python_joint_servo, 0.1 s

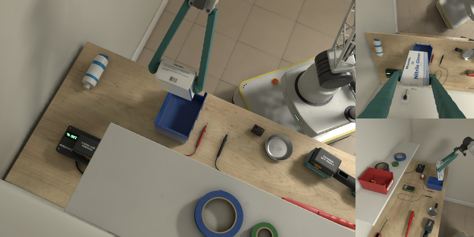R joints 17 8 79 30 76 -64, 853 -37 316, 40 38 -83, -69 72 0, 130. Torso joints 176. Camera 1103 428 1457, -17 -27 -95, -93 36 6
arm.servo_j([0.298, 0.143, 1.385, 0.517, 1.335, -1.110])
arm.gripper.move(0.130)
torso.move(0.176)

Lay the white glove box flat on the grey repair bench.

arm.servo_j([0.319, 0.221, 1.244, 0.444, 1.441, -1.093])
arm.gripper.move(0.128)
